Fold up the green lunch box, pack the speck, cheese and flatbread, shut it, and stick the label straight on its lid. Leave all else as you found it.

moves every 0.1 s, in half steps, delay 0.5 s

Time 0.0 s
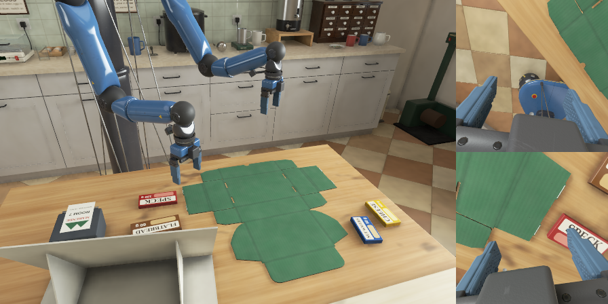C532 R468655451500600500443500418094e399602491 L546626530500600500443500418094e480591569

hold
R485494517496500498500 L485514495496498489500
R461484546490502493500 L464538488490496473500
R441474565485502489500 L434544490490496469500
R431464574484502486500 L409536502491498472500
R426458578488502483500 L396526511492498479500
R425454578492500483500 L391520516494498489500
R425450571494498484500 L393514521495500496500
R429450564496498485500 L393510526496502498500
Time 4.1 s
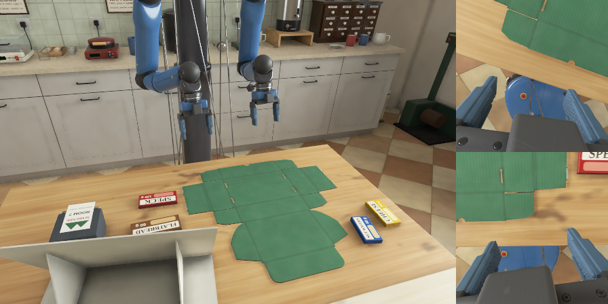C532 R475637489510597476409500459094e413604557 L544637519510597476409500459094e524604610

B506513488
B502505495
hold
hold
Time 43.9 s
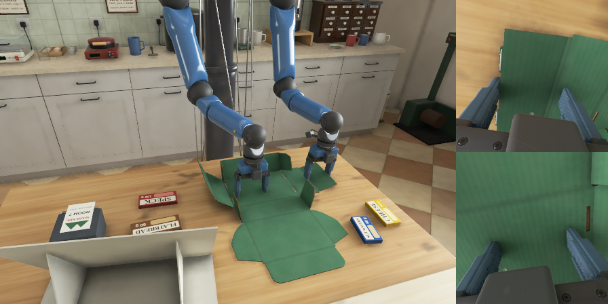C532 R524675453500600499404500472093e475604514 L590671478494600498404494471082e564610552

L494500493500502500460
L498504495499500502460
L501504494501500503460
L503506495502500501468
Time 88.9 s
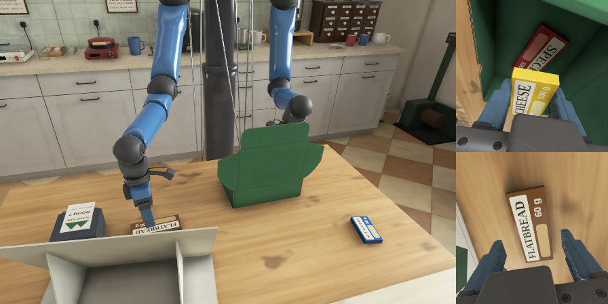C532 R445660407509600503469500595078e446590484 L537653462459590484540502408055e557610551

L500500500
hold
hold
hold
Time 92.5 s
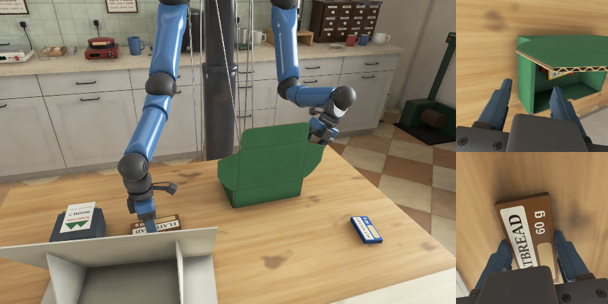C532 R445674408510599503469500595059e446586480 L573642465456589486410456501053e568607544

L518488484469554495500
L516486485469552495500
L515484487469552497500
L514484489469554497500
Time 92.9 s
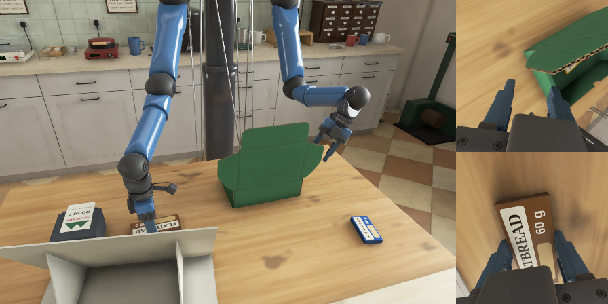C532 R445674408510599503469500595059e446586480 L582640461454587483418467547045e573605540

L510484492472550498500
L504490495483530499500
L500496500494510499500
hold
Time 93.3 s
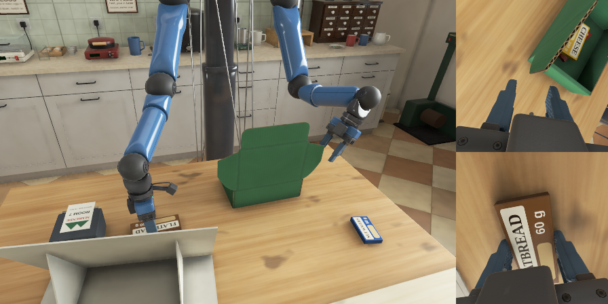C532 R445674408510599503469500595059e446586480 L586637457450584482444485582043e577602536

hold
hold
hold
R505458498500504500500
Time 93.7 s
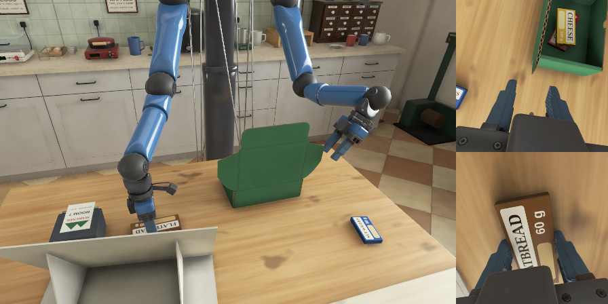C532 R445674408510599503469500595059e446586480 L588634456445582483471500596043e579600533

R511416496499508497500
R526398497495514491500
R543392493491524485500
R554390496490526482500
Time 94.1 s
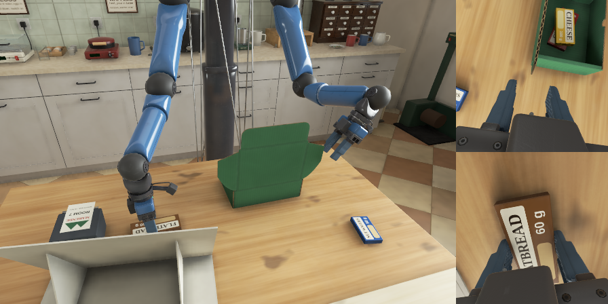C532 R445674408510599503469500595059e446586480 L587634456445582483471500596043e579600533

R559390501490524480500
R563390507486520478500
R566390515486516478500
R569392523486512478500
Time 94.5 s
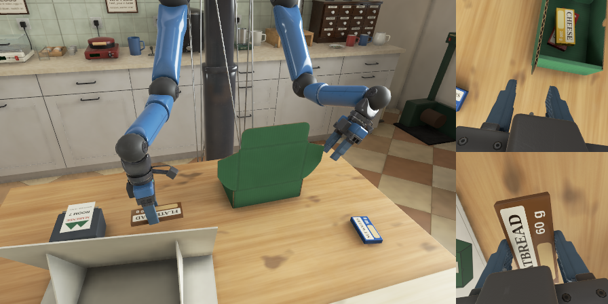C532 R451653406516599497480506598059e447593488 L587634456445582483471500596043e579600533

R570396530484508477500
R572400540484504477500
R575406548484502477500
R579414558487496476500
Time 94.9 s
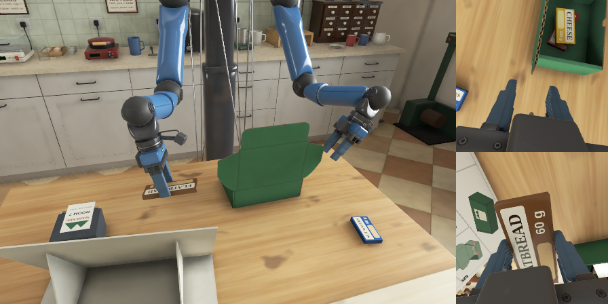C532 R464629407529594483498518598059e450597493 L587634456445582483471500596043e579600533

R580422565489492477500
R582434575490488480500
R587448584493484481500
R589468589499480484500
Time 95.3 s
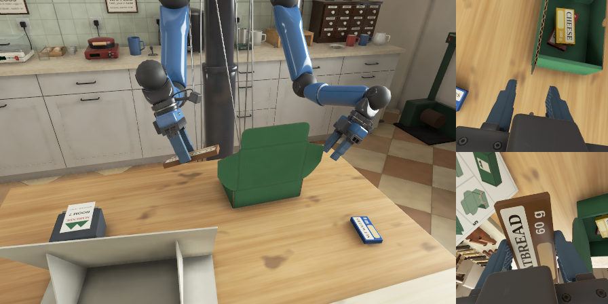C532 R480607415542586470506530595059e453601499 L587634456445582483471500596043e579600533

R589488594504476486500
R585518592512478492500
R580546585520482500500
R571574570526488510500
